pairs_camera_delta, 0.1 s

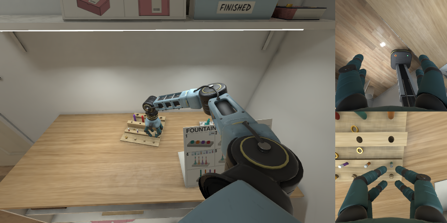R -81 131 781, 0 75 66, 98 13 -14, 17, tips 19 -16 131, 19 17 131, -19 16 131, -19 -17 131. L -476 168 254, 0 75 66, 70 -47 54, 112, tips 19 66 131, 19 -66 131, -19 -66 131, -19 66 131. Base. Head -46 41. Camera 681, 0 -75 -66

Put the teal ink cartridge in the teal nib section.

R: position x=+1 y=+10 z=+9 grip=+1 thumb thumb_x=+0 thumb_y=+0 thumb_z=+0 index index_x=+0 index_y=+0 index_z=+0 middle middle_x=+0 middle_y=+0 middle_z=+0 ring ring_x=+0 ring_y=+0 ring_z=+0 | L: position x=+0 y=+0 z=+0 rotation rx=-0.1 ry=+0.0 rz=+0.0 | base forward=+0 left=+0 turn_left=+0.0 | head pan=+0.1 tilt=+0.0
